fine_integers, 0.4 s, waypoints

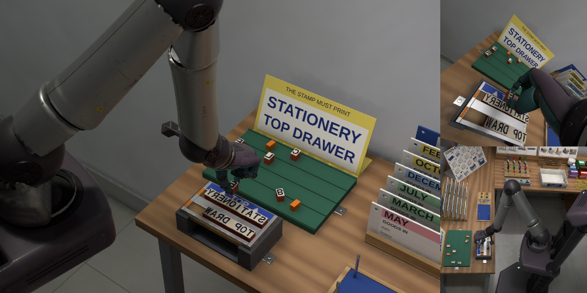R 455 -17 97, 1 0 -100, 97 24 1, 8, tips 15 30 124, 17 61 126, 7 44 63, -10 41 57, -22 41 51. Base. Camera -167 -778 1087, 46 59 -67, 77 -63 -3
45511,-1743,9709,19392,24643,37,794,1507,2970,12435,1651,6095,12571,668,4433,6344,-1023,4137,5656,-2162,4091,5115,0,0,0

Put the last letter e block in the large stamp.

38197,-110,9328,19395,24708,-17,0,1691,4712,11852,1868,4370,11955,668,4534,6250,-1011,4329,5564,-2155,4180,5123,2,13,0
